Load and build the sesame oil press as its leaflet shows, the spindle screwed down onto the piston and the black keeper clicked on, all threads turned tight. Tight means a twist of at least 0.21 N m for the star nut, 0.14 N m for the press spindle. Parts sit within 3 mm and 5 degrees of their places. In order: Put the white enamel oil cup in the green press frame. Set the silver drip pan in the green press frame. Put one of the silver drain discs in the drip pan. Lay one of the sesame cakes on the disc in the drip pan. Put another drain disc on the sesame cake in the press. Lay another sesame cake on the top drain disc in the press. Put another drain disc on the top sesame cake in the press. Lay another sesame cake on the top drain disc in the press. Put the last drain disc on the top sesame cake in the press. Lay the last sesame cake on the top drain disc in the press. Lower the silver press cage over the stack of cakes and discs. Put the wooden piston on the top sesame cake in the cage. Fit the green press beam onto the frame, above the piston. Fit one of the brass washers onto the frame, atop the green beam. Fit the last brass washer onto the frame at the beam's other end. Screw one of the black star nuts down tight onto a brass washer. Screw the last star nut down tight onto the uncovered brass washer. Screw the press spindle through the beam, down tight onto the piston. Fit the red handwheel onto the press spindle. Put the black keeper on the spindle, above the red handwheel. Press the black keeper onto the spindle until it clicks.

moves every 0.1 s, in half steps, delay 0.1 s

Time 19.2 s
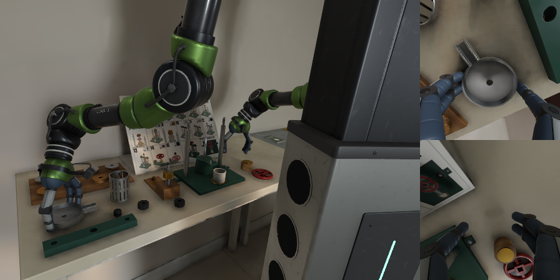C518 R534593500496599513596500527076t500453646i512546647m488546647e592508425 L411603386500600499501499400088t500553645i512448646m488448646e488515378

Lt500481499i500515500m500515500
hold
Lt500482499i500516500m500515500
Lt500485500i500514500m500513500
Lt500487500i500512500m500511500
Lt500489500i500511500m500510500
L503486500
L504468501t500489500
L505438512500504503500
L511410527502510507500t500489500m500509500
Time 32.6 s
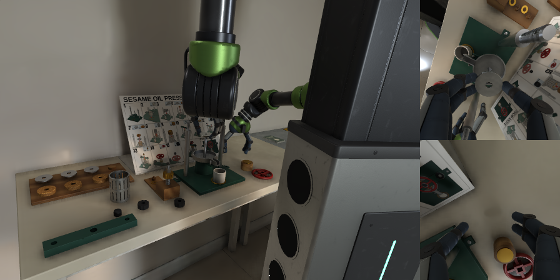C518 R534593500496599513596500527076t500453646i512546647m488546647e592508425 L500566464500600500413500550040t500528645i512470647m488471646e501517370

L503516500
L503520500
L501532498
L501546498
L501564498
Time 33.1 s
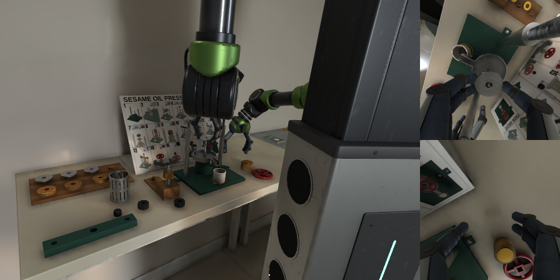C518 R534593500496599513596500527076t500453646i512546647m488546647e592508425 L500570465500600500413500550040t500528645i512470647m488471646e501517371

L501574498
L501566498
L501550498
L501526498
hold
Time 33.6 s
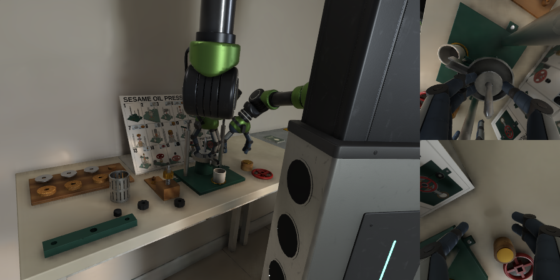C518 R534593500496599513596500527076t500453646i512546647m488546647e592508425 L500584465500600500413500550040t500528645i512470647m488471646e502517371

hold
hold
L501500498t500496499i500504499m500502499
L501502498t500499500i500500501m500501500
Lt500502500i500498500m500498500
L501496498t500503500i500497500m500497500
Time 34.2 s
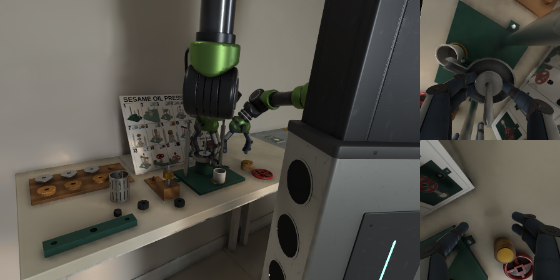C518 R534593500496599513596500527076t500453646i512546647m488546647e592508425 L500585465500600500413500550042t500529645i512469647m488471646e502517371

L500478497t500504500i500496500m500496500
L501456496t500504500i500498500m500498500
L500424487i500500499
L499398476499500502500
L492378465497500500500i500501500m500499500
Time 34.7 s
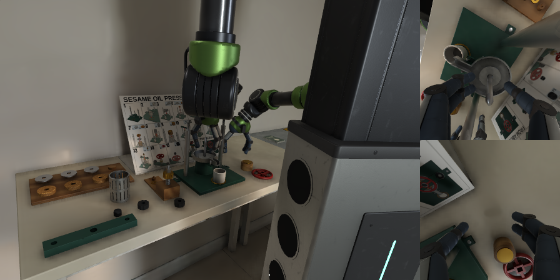C518 R534593500496599513596500527076t500453646i512546647m488546647e592508425 L500577464500600500413500550049t500534645i512467647m488468646e501517370

L483370460
L463376454496500499500
L441386452494500501500
L413414451494500501500
L390442454496500499500
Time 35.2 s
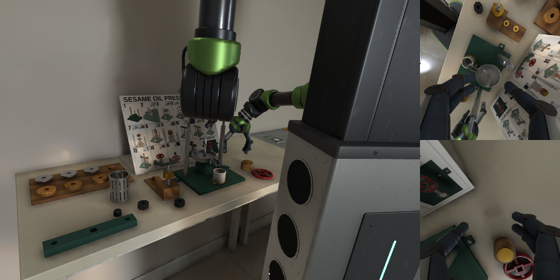C518 R534593500496599513596500527076t500453646i512546647m488546647e592508425 L493551455500600498413501550050t500534645i512467647m488467646e501516364

L375478459
L369506464498500499500
L368534469
L371552474500500500500
L379570477
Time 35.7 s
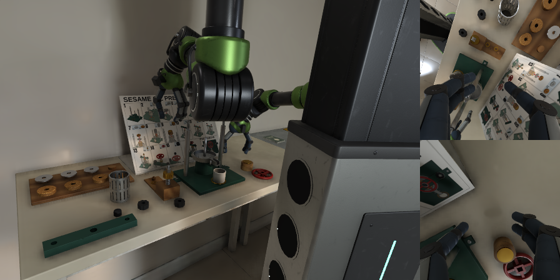C518 R534593500496599513596500527076t500453646i512546647m488546647e592508425 L467549448502600496414504550050t500534645i512467647m488467646e505516361

L386582478503500503500
L394594480
L402602481503498503500
L410610483505498504500
L417614484
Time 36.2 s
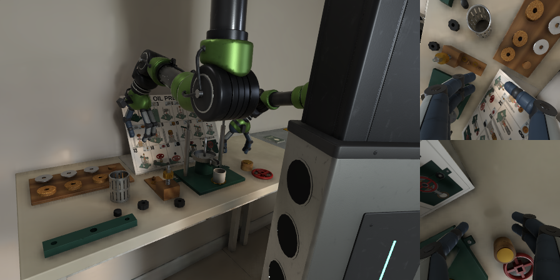C518 R534593500496599513596500527076t500453646i512546647m488546647e592508425 L443568444502600497413503550050t500534645i512467647m488467646e507516365

L426618486505500504500
L438618487
L454602490
L472580493
L487546497
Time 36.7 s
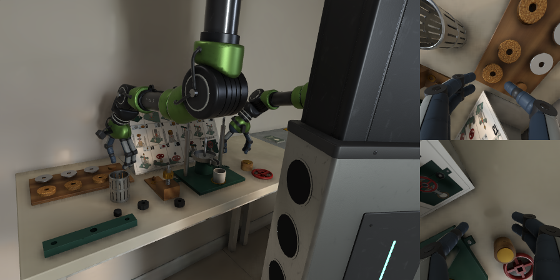C518 R534593500496599513596500527076t500453646i512546647m488546647e592508425 L429591441501600499413501550050t500534645i512467647m488467646e503517372

hold
L501504498
L503500497502500501500
hold
hold
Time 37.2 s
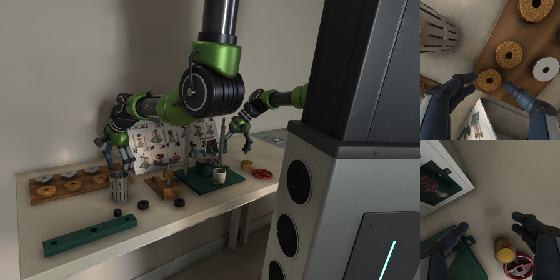C518 R534593500496599513596500527076t500453646i512546647m488546647e592508425 L428596441501600500413501550050t500534645i512467647m488467646e502517373

hold
L502506501t500503500i500497500m500497500
L502514501
L502520501500500503500
L503522500
hold
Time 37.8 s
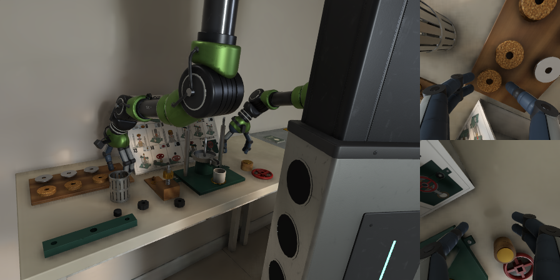C518 R534593500496599513596500527076t500453646i512546647m488546647e592508425 L428598441500600500413500550054t500536645i512465647m488465646e501517374

L501508498
hold
hold
hold
L501500498t500496500i500504500m500504500
L501502498t500495500i500505500m500505500
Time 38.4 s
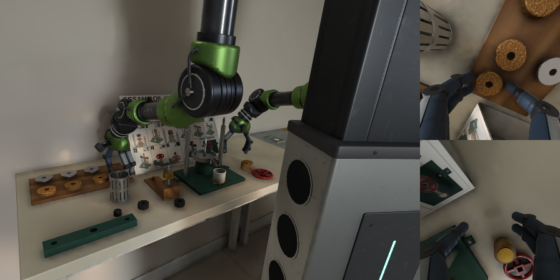C518 R534593500496599513596500527076t500453646i512546647m488546647e592508425 L428600441499600500413499550055t500537645i512465647m488464646e501517374

Lt500495500i500505500
Lt500495500i500505500m500505500
Lt500495500i500505500m500505500
Li500506500m500505500
Li500502500m500501500
Lt500495499i500504499m500503499
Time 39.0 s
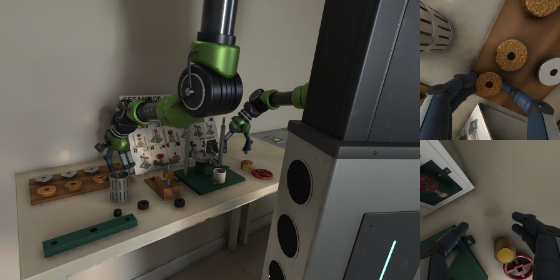C518 R534593500496599513596500527076t500453646i512546647m488546647e592508425 L428600441500600500413500550042t500529646i512470647m488471647e501517374

hold
Lt500494499i500506499m500505499
hold
L501496498
L504480498
L509462502500500500500
L528438513498500499500
L552424525497500497500
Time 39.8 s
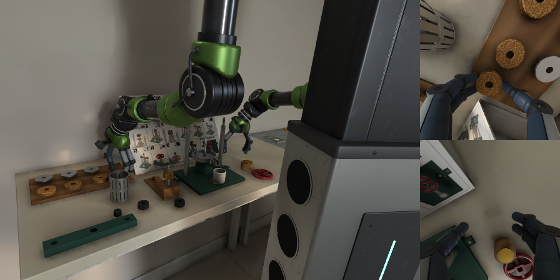C518 R534593500496599513596500527076t500453646i512546647m488546647e592508425 L428597442500600500413500550040t500529646i512470647m488471646e501517373

L573418540495500496500
L587422549494500495500
L593426556494500495500
L594428559494500495500
L591426562494500498500
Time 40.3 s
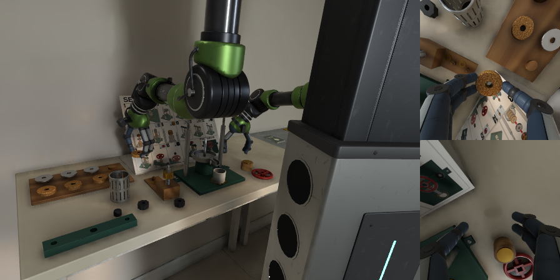C518 R534593500496599513596500527076t500453646i512546647m488546647e592508425 L444581451502600496413503550040t500529646i512471647m488471646e503517370

L590426564
L591426562
L594428559500500500500
L604438547502500501500
L614448535503500503500
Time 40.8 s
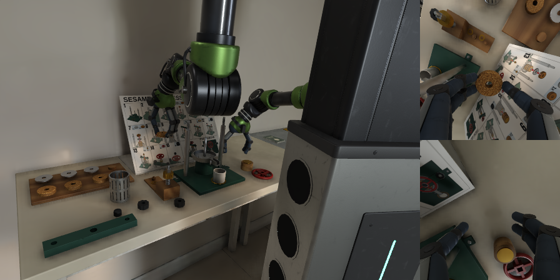C518 R534593500496599513596500527076t500453646i512546647m488546647e592508425 L464565464502600494413504550040t500529646i512471647m488471646e501517375

L624466517506500502500
L628482502506500502500
L627498488507500501500
L619510482507500501500
L593520481
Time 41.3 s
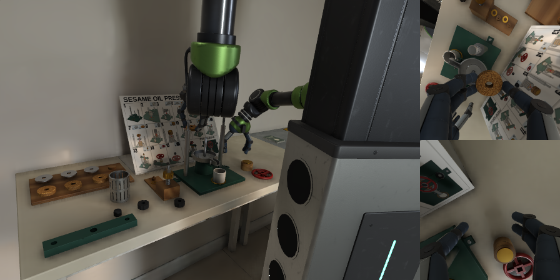C518 R534593500496599513596500527076t500453646i512546647m488546647e592509425 L490560467499600498413500550040t500529646i512471647m488471646e502517374

L565522484
L536516491
hold
hold
hold
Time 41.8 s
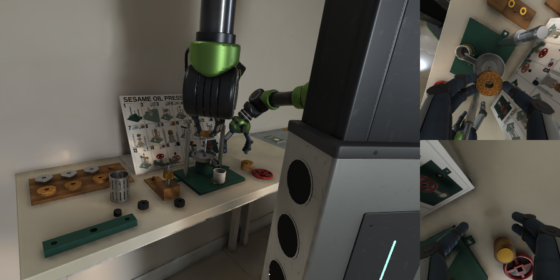C518 R534593500496599513596500527076t500453646i512546647m488546647e592508425 L501564465499600500413499550040t500529646i512471647m488471646e501517371

L500500497
hold
L500504497501500498500
L500510497
L498518496
L498522499
L498534499
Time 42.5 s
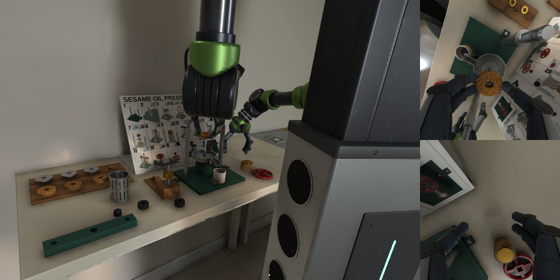C518 R534593500496599513596500527076t500453646i512546647m488546647e592508425 L500565464500600500413500550040t500529646i512471647m488471646e501517371

L501550498
L501566498
L501574498
L501566498
L501550498503500500500
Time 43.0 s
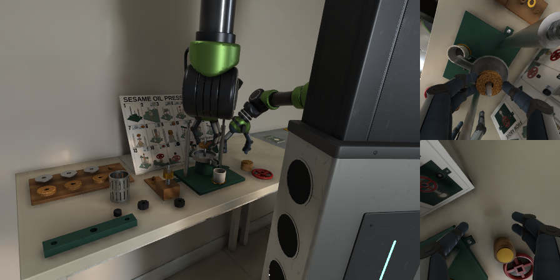C518 R534593500496599513596500527076t500453646i512546647m488546647e592508425 L500577465500600500413500550040t500529646i512471647m488471646e501517371

L501532498
hold
hold
hold
hold
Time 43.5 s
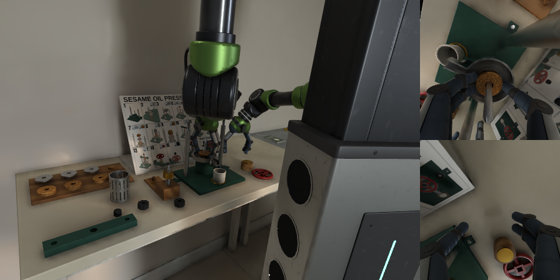C518 R534593500496599513596500527076t500453646i512546647m488546647e592508425 L500584465500600501413500550040t500529646i512471647m488471646e501517371

L500500497t500497499i500502500m500502500
Lt500501500i500501500m500501500
Lt500502500i500499500m500499500
L501496498t500503500i500497500m500497500
L501482498t500503500i500496500m500496500
L503460497
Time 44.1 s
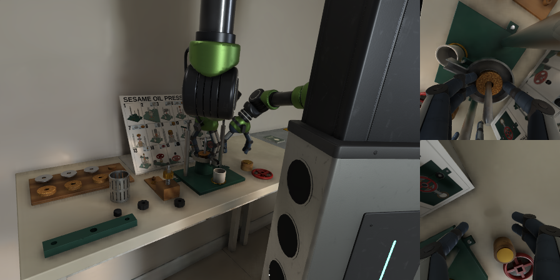C518 R534593500496599513596500527076t500453646i512546647m488546647e592508425 L500584465500600501413500550045t500531646i512469647m488470647e501517370

L502430491498498499500t500503500i500499500
L500402482497496500500t500502500
L492384475494492501500t500501500
L481376469493490499500
L460380467490486500500
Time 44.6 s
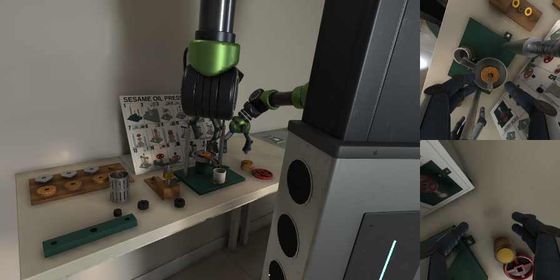C518 R534593500496599513596500527076t500453646i512546647m488546647e592508425 L499566462500600500412500547050t500534646i512467647m488467647e501517369

L436392468490484500500
L409414472491484498500
L390438479491484498500
L375466485494484498500
L368488487494484498500
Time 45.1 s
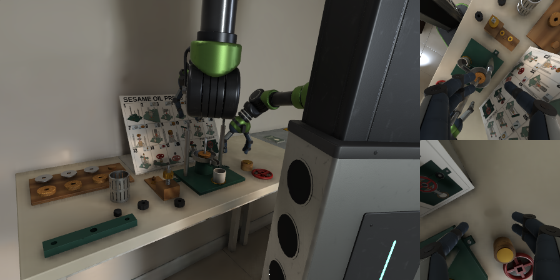C518 R534593500496599513596500527076t500453646i512546647m488546647e592508425 L483547456503600494407505537050t500534646i512467647m488467647e502517370

L365510487497484497500
L368526487498484499500
L371542487500484500500
L377552486502484501500
L379560486502482501500
